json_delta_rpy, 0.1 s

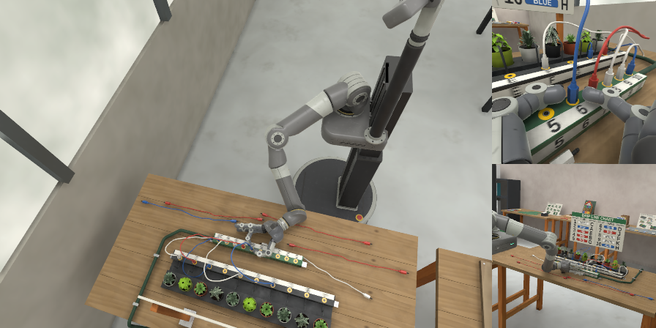R 406 664 57, 67 74 -6, 74 -67 0, 22, tips 0 -24 157, 30 122 159, 0 21 160, -30 120 161. Base. Camera 205 1032 1547, 19 -47 -86, -97 -22 -9

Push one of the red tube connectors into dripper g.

{"arm": {"index": {"index_x": 0.0, "index_y": 1.3, "index_z": -0.7}}}
